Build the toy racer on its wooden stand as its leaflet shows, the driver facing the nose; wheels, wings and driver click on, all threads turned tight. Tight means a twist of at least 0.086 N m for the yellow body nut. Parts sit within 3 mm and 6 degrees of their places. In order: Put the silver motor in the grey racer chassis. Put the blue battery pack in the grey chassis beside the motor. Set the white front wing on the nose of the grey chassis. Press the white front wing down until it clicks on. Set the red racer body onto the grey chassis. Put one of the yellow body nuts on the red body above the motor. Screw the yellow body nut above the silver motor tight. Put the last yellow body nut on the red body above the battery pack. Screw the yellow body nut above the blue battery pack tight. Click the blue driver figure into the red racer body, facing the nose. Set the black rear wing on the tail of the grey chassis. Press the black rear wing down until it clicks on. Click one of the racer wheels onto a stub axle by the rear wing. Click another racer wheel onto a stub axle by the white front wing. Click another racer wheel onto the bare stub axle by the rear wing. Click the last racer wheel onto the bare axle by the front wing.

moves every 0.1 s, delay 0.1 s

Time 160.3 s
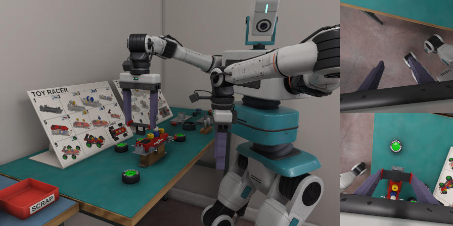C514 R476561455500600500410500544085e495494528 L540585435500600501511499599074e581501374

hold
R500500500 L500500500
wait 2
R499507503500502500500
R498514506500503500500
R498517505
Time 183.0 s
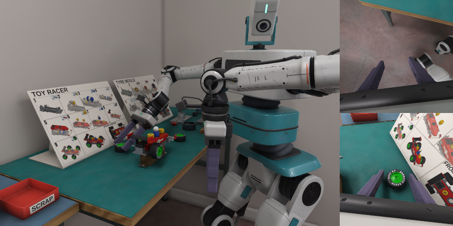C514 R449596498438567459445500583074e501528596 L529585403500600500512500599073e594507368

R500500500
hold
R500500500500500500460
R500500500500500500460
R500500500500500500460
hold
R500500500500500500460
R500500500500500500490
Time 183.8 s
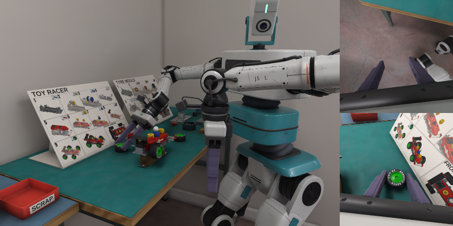C514 R449596498438567459445500583056e501528596 L529585403500600500512500599073e594507368

R500500500500500500490
R500500500500500500490
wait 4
R502485500502499500500
R506471500506496501500
R517469499515490503500
R528473498524484505500e490476487
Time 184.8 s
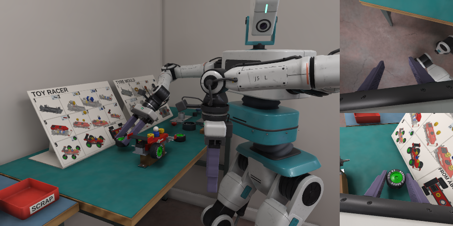C514 R451588498439569461441493580056e501525597 L529585403500600500512500599073e594507368

R532476498528482506500e487472479 Le500500500
R532476498529482506500
R532476498529481506500
R531475499529481506500
R531476499529482506500
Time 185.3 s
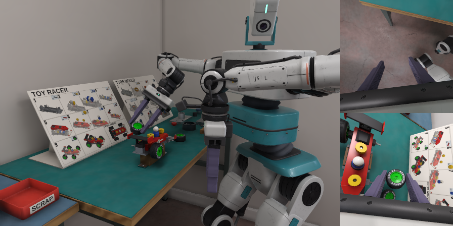C514 R468574496441578478422452540056e495511586 L529585403500600500512500599073e594507368

R531476498530482505500
R532477497530481505500e496464452
R532479495529481504500e501465450
R533485493529481502500e505470447
R535493491529481500500e513465443
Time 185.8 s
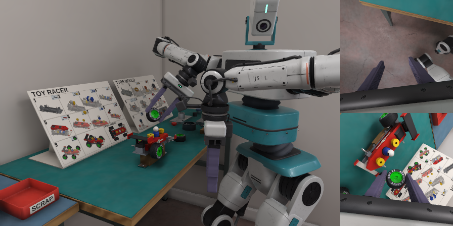C514 R486562495437578500424438479056e492493562 L529585403500600500512500599073e594507368

R536506490529481498500e520465439
R535519489529481495500e519484438
R535529489528482493500e515504439
R535535488527482492500e520508438
R532536486527482492500e522515441
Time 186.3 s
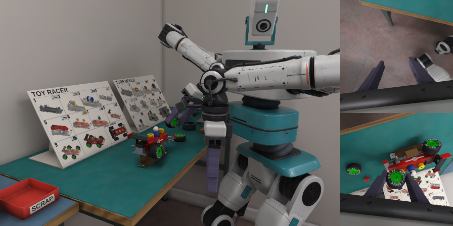C514 R506570489439576521439470427056e501483528 L529585403500600500512500599073e594507368

R525535483524483491500e518525451
R506530483515490494500
R490522486505496497500
R490512492
hold
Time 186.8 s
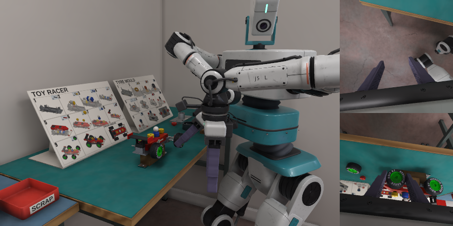C514 R511586482441574532454501411056e509493506 L529585403500600500512500599073e594507368

hold
hold
hold
R499499500
R497499501
R496500502
